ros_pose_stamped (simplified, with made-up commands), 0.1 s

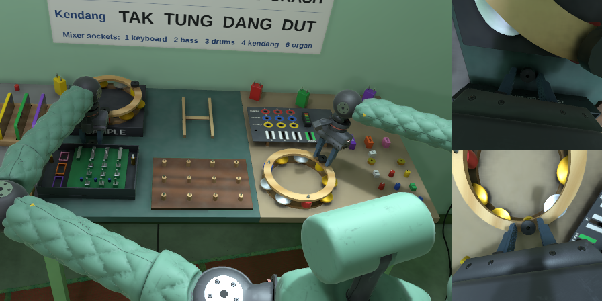R 776 -31 50, -15 15 -98, 72 70 0, 42. L 741 726 9, 1 0 -100, 8 -100 0, 42. Base. Camera -487 271 1166, 74 1 -67, 10 -99 10
right_pose: {position: {x: 0.7762, y: -0.0314, z: 0.0499}, orientation: {x: -0.387, y: -0.916, z: -0.040, w: 0.099}}
right_gripper: {position: 0.0420}
left_pose: {position: {x: 0.7414, y: 0.7256, z: 0.0094}, orientation: {x: -0.999, y: -0.041, z: -0.003, w: 0.000}}
left_gripper: {position: 0.0420}
base: {forward: 0.0000, left: 0.0000, turn_left: 0.000}

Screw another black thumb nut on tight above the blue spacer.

right_pose: {position: {x: 0.7763, y: -0.0316, z: 0.0498}, orientation: {x: -0.387, y: -0.916, z: -0.040, w: 0.099}}
left_pose: {position: {x: 0.7418, y: 0.7253, z: 0.0068}, orientation: {x: -0.999, y: -0.041, z: -0.003, w: 0.000}}
